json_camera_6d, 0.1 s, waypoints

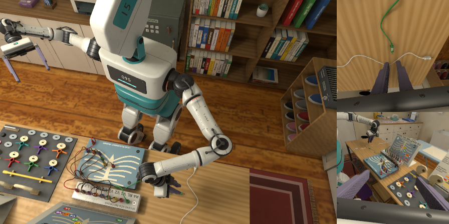R -647 -184 1038, 49 87 -2, -83 46 -31, 128. L 43 358 1009, 47 50 73, 7 -84 53, 20. Base. Camera 1145, 2 -53 -84
{"right": {"position": [-0.647, -0.184, 1.038], "rotation": [0.263, -0.168, -0.950, -0.830, 0.463, -0.312], "gripper": 0.128}, "left": {"position": [0.043, 0.358, 1.009], "rotation": [-0.879, 0.197, 0.434, 0.074, -0.843, 0.533], "gripper": 0.020}, "base": [0.000, 0.000, 0.000]}

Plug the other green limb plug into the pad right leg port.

{"right": {"position": [-0.646, -0.184, 1.038], "rotation": [0.263, -0.168, -0.950, -0.830, 0.463, -0.312], "gripper": 0.128}, "left": {"position": [0.049, 0.367, 1.023], "rotation": [-0.804, 0.260, 0.535, 0.082, -0.842, 0.533], "gripper": 0.020}, "base": [0.000, 0.000, 0.000]}
